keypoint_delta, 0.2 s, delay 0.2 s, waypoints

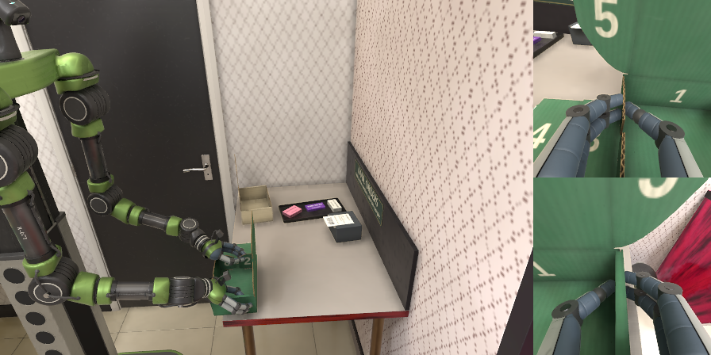R -123 898 855, 82 56 -5, 3 -13 -99, 6, tips 0 -16 144, 12 8 145, -12 5 146. L -151 879 1077, 91 41 2, 2 0 -100, 0, tips 0 9 144, 12 -5 146, -12 -5 146. Base. Camera 1797, -3 45 89, 100 6 0

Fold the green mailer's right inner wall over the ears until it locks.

R498508500504494506503495497t500498500i500502500m500502500 L501501499500500501501500501t500478488i500522487m500518491 B500500500
